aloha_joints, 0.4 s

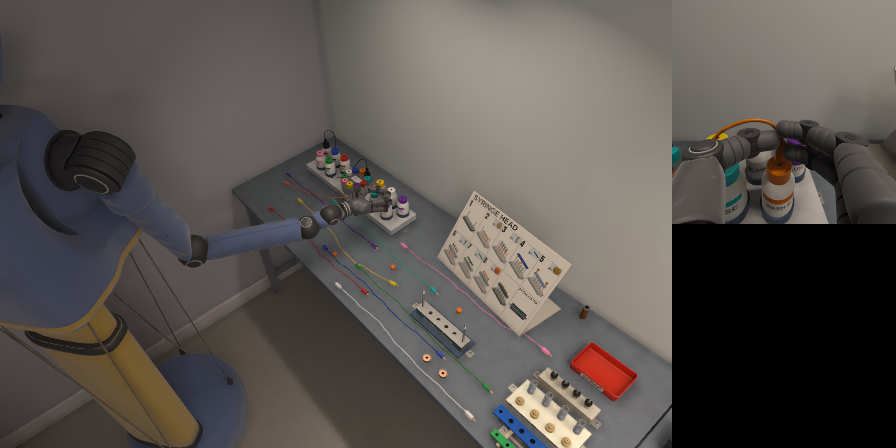R joints 17 -5 66 91 -17 -16 75, 675 -867 166, 70 -70 -12, -71 -70 0, 0, tips 0 -15 160, 15 0 159, -15 10 160. Torso joints 925. Base. Camera -709 -1126 1402, 67 24 -70, 23 -97 -10
[0.290, -0.081, 1.154, 1.594, -0.303, -0.279, 1.309, 0.00, 0.000, -0.015, 0.160, 0.015, 0.000, 0.159, -0.015, 0.010, 0.160, 0.925, 0.000, 0.000, 0.000]

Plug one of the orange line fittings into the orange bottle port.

[0.288, -0.079, 1.155, 1.572, -0.303, -0.261, 1.306, 0.00, 0.000, 0.008, 0.142, 0.015, -0.014, 0.148, -0.015, -0.010, 0.148, 0.925, 0.000, 0.000, 0.000]
